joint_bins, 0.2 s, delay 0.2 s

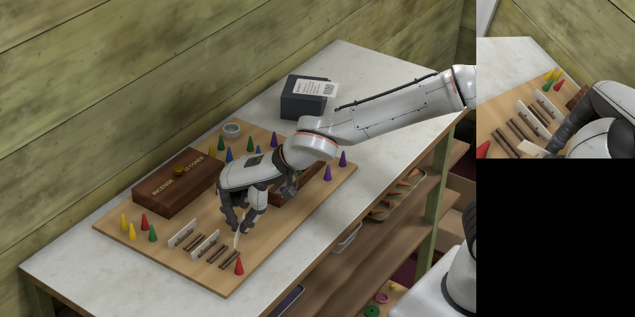R joints -38 -9 124 -32 30 26, 488 307 65, 8 3 -100, 92 38 8, 0, tips 22 57 176, 24 75 178, 9 63 90, -14 59 81, -31 59 73. Torso joints 304. Camera -393 1241 1182, 55 -59 -59, -74 -68 -2

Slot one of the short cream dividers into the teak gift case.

144 127 128 189 129 45 0 128 128 128 128 128 128 128 128 128 128 128 128 128 128 128 128
